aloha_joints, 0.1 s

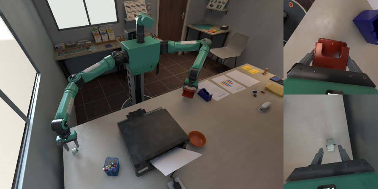R joints 59 75 -65 56 -89 69 161, 559 -784 72, 22 0 -98, -5 -100 -1, 52. L joints 103 58 -117 118 -92 72 3, 502 287 107, 1 0 -100, 83 56 0, 101. Torso joints 577. Base. Camera 1160 -536 927, -67 32 -67, 45 89 -2
[1.790, 1.008, -2.039, 2.052, -1.604, 1.259, 0.045, 0.91, 1.032, 1.315, -1.139, 0.972, -1.547, 1.213, 2.803, 0.47, 0.577, 0.000, 0.000, 0.000]

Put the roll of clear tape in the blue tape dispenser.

[1.792, 1.009, -2.038, 2.053, -1.604, 1.260, 0.044, 0.83, 1.012, 1.295, -1.142, 0.948, -1.540, 1.187, 2.803, 0.47, 0.577, 0.000, 0.000, 0.000]
